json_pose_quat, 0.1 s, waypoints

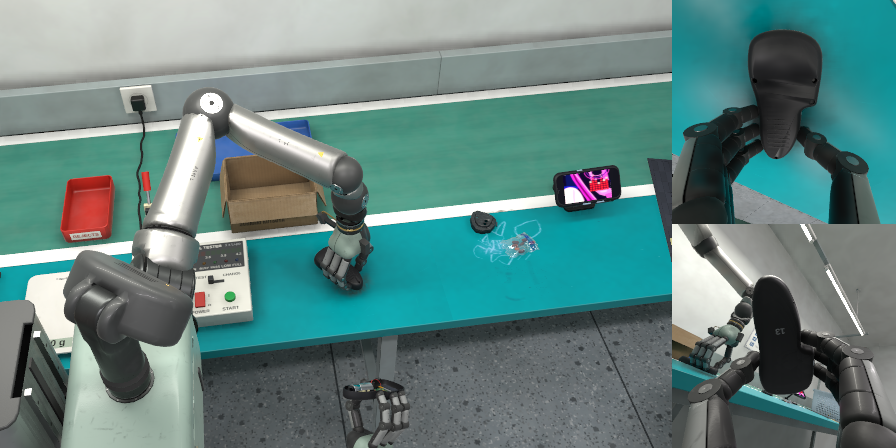R 446 119 57, 26 63 73, 60 -70 38, 58, tips 0 -35 145, 23 26 146, 0 40 146, -23 40 147. L 448 450 25, 1 -4 -100, 83 56 -1, 39, tips 0 22 144, 23 -36 147, 0 -35 147, -23 -31 147. Camera 272 -582 1329, 9 67 -74, 99 -14 -1
{"right": {"position": [0.446, 0.119, 0.057], "rotation": [0.266, -0.230, -0.282, -0.893], "gripper": 0.058, "thumb": [0.000, -0.035, 0.145], "index": [0.023, 0.026, 0.146], "middle": [0.000, 0.040, 0.146], "ring": [-0.023, 0.040, 0.147]}, "left": {"position": [0.448, 0.450, 0.025], "rotation": [0.016, 0.471, 0.882, -0.016], "gripper": 0.039, "thumb": [0.000, 0.022, 0.144], "index": [0.023, -0.036, 0.147], "middle": [0.000, -0.035, 0.147], "ring": [-0.023, -0.031, 0.147]}}

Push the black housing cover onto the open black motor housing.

{"right": {"position": [0.447, 0.119, 0.057], "rotation": [0.264, -0.229, -0.286, -0.892], "gripper": 0.043, "thumb": [0.000, -0.001, 0.132], "index": [0.023, 0.004, 0.140], "middle": [0.000, 0.019, 0.143], "ring": [-0.023, 0.018, 0.143]}, "left": {"position": [0.448, 0.449, 0.049], "rotation": [0.015, 0.476, 0.879, -0.018], "gripper": 0.025, "thumb": [0.000, -0.004, 0.132], "index": [0.023, -0.020, 0.144], "middle": [0.000, -0.020, 0.144], "ring": [-0.023, -0.015, 0.143]}}
